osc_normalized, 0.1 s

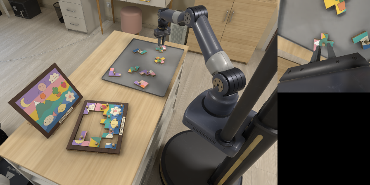R 651 -249 857, 0 0 -100, 34 94 0, 23. Base. Camera -101 755 1645, 48 -49 -72, -72 -70 0

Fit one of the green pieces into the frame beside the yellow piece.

[0.000, 0.002, -0.018, 0.000, 0.000, 0.000, 0.58, 0.000, 0.000, 0.000]
